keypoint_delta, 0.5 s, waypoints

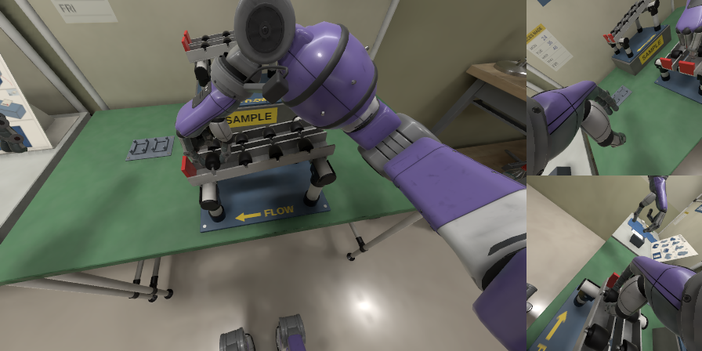R -100 251 234, 0 100 0, -98 0 -19, 13, tips 15 27 124, 15 66 125, 7 45 62, -10 42 56. L -385 180 168, 0 100 0, -10 0 -100, 46, tips 15 -16 124, 24 -77 125, 7 -77 126, -10 -40 66. Base. Head -11 52. Camera 1278, 0 79 61, 100 0 0

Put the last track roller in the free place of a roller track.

R500508501487499502513499506t501512497i502487497m500500500r500500500 L500500500500500495501500504t500500500i500501500m500501500r500500500 B500500500 E500500
